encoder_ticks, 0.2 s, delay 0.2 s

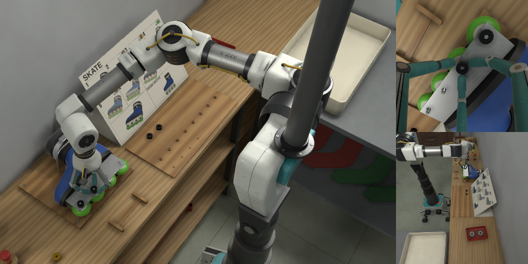R joints 89 0 -112 70 -83 69 -116, 498 150 95, 0 0 -100, 100 8 0, 26, tips 0 -19 199, 17 10 199, -17 9 199. Torso joints 443. Base. Camera -178 689 1487, 30 -52 -80, -84 -55 4
3063,2047,768,2842,1103,2828,731,26,0,-19,199,17,10,199,-17,9,199,443,0,0,2048

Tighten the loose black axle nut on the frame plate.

3057,2050,777,2844,1088,2833,163,14,0,-13,199,11,7,199,-11,6,199,445,0,0,2048
